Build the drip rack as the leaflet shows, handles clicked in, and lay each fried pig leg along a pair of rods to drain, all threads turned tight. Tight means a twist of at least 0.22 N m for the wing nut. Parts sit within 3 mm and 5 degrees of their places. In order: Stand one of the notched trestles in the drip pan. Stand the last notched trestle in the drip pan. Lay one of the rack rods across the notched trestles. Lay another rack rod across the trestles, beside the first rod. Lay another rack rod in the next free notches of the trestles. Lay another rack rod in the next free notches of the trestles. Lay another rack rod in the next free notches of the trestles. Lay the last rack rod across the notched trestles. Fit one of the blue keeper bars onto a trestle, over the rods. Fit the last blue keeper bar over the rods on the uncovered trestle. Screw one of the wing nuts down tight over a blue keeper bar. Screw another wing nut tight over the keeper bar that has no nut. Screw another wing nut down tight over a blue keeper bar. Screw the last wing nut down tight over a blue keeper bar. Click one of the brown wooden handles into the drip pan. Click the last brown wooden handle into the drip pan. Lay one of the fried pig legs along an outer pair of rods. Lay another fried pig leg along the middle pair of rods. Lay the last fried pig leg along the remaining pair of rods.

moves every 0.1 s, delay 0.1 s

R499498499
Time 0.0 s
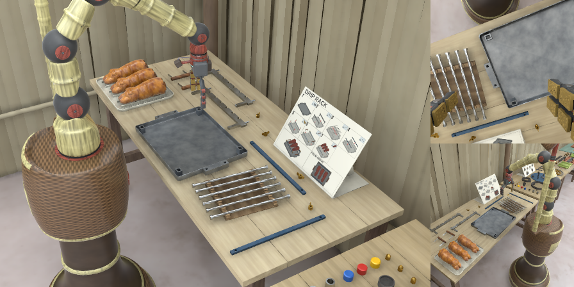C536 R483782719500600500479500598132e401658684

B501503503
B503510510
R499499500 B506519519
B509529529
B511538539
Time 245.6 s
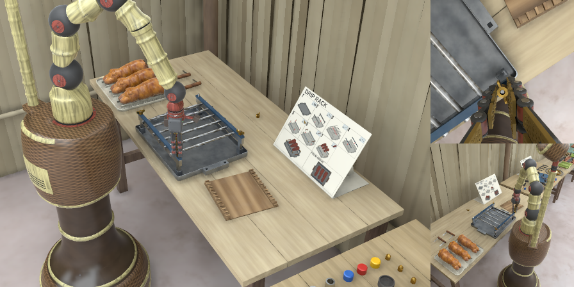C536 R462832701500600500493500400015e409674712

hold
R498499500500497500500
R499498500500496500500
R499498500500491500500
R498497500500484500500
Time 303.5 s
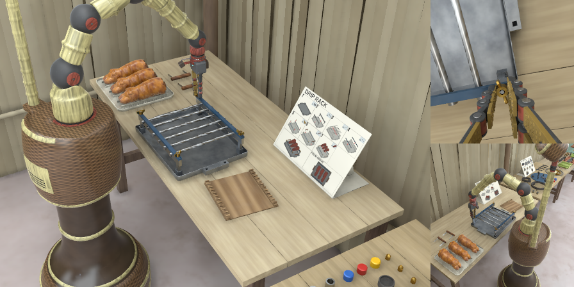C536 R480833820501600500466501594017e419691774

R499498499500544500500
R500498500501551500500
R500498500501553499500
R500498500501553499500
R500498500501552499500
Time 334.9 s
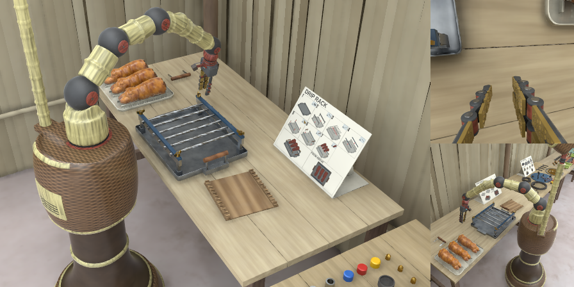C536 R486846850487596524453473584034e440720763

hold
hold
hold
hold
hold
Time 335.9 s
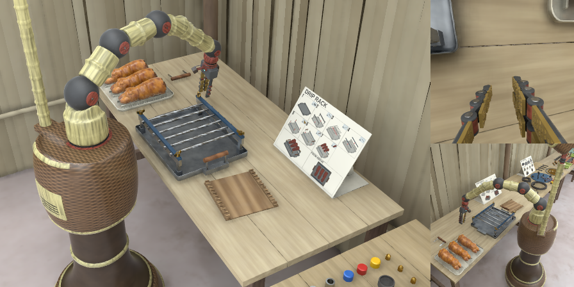C536 R487848850487596524453472584034e440723765

B501503500
B504510500
R499498499 B508521500
B512533500
B516543500
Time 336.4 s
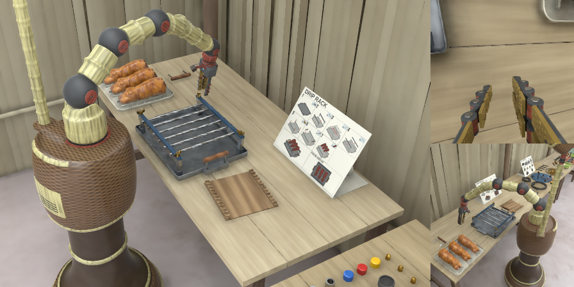C536 R484848855487596525453472584034e438723769

B519550500
B521556500
B523559500
B523560500
B522559501
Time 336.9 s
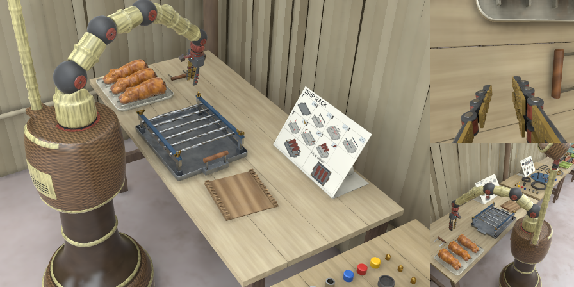C536 R468848883487596525453472584034e424723795

B520555501
B518548500
B516540500
B512531500
B507521500
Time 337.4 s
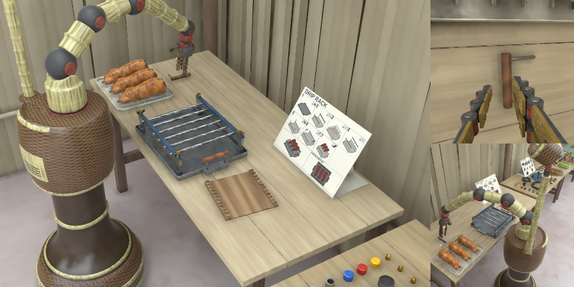C536 R454848909487596524453473584034e409723821

B503509500
hold
hold
hold
hold
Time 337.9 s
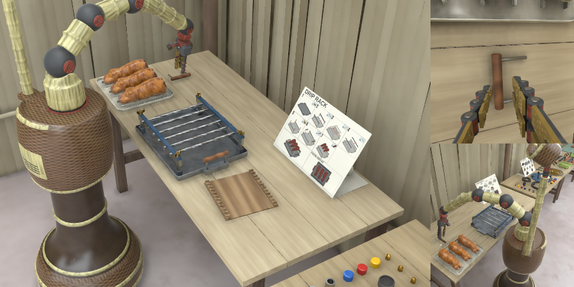C536 R453848911487596525453472584034e407723826

hold
hold
hold
hold
hold
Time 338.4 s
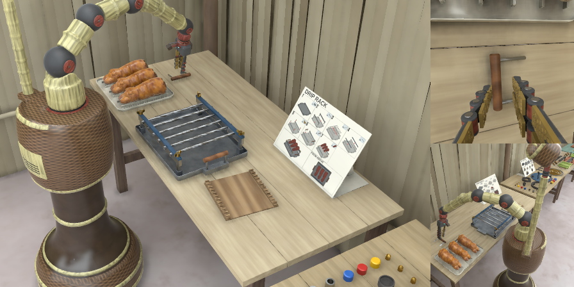C536 R453848912487596524453472584034e406723826

R500510499500500500494
R500522499
R499526498
R500519498
R500508498500500499500
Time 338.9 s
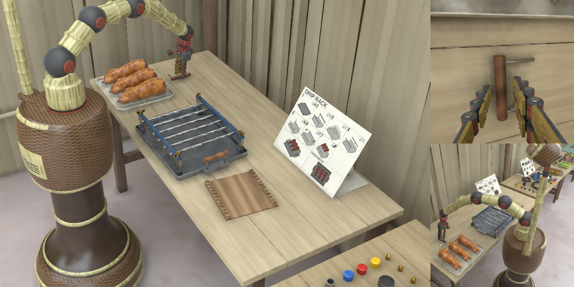C536 R453857912487596524453473584032e407729828

hold
R499500499
hold
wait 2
R499500499501500500482
hold
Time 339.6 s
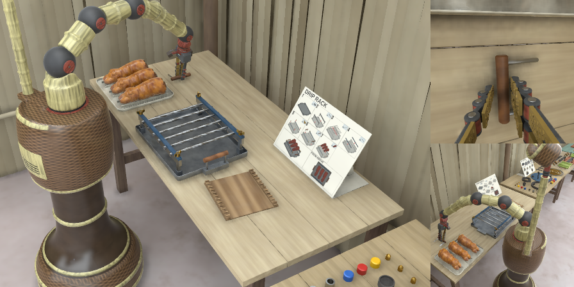C536 R453858912488596524453473584028e408731828

hold
hold
hold
hold
hold
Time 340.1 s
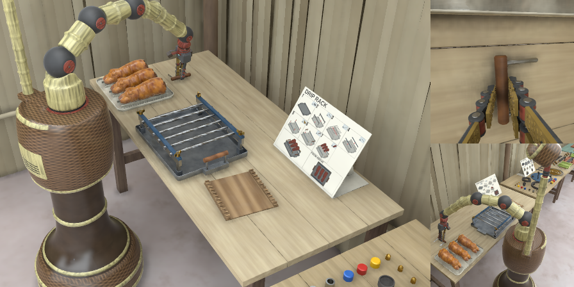C536 R453859912488596524453473584019e408731828

hold
hold
hold
R500490498
R500475497
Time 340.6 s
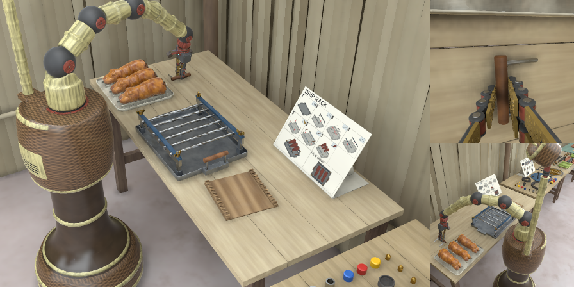C536 R453858911488596524453473584019e408730828

R500456493499500500500
R497444485498500500500
R496442475493500497500
R494448464485500493500
R493457456479499489500
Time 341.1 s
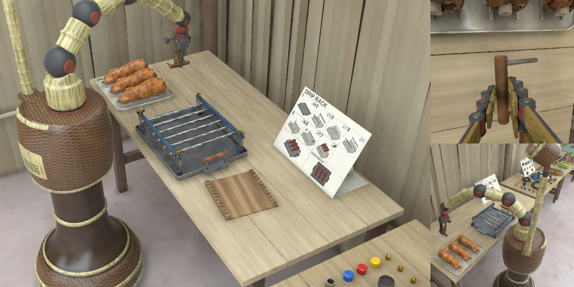C536 R452834903492598518452480585019e403712822

R492466450475499487500
R491473445473500487500
R491480442473500487500
R491486440474500486500
R491490439474500486500
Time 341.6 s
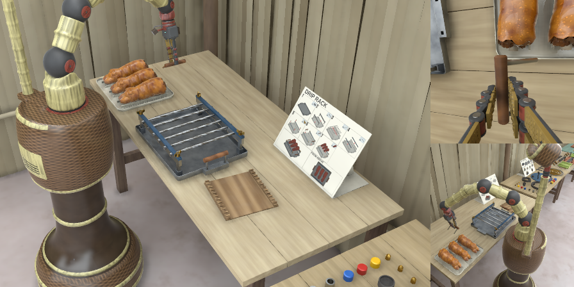C536 R447820875516595474453530583019e390695820

R490494439473500486500
R490499439473500486500
R490503439474499486500
R491506440474499486500
R490511441475500486500
